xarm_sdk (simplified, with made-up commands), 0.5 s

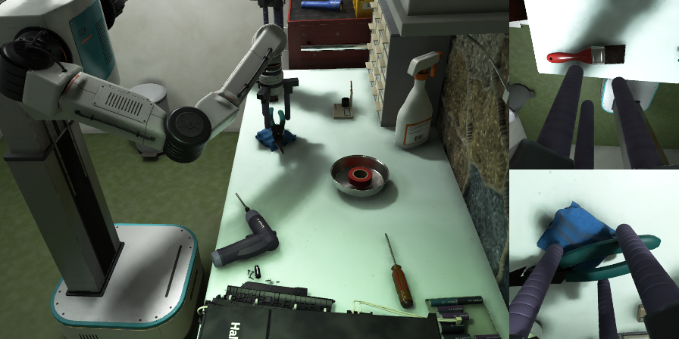R 582 96 60, 0 0 -100, -64 77 0, 71. L 580 381 221, 0 0 -100, 31 -95 0, 41. Camera 690 -1130 808, -12 79 -61, 99 9 -7
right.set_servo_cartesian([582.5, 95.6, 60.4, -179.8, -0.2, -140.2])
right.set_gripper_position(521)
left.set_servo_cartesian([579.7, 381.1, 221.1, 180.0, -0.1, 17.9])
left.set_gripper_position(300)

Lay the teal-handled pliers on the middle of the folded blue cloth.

right.set_servo_cartesian([579.3, 107.6, 57.4, -180.1, 0.1, -141.2])
right.set_gripper_position(465)
left.set_servo_cartesian([579.6, 380.4, 221.3, 180.0, -0.1, 17.9])
